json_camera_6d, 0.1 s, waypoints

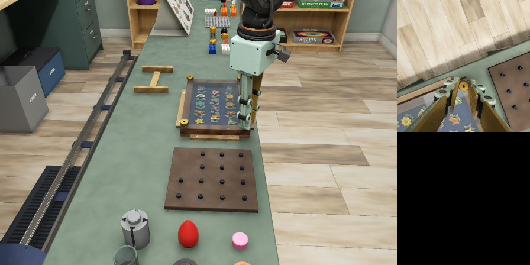R 137 -41 938, 0 80 60, -54 50 -68, 23. Base. Camera 589, 0 -80 -60
{"arm": {"position": [0.137, -0.041, 0.938], "rotation": [0.843, 0.320, -0.432, -0.538, 0.503, -0.677], "gripper": 0.023}, "base": [0.000, 0.000, 0.000]}

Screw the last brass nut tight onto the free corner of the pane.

{"arm": {"position": [0.137, -0.040, 0.938], "rotation": [0.328, 0.563, -0.759, -0.945, 0.196, -0.263], "gripper": 0.000}, "base": [0.000, 0.000, 0.000]}
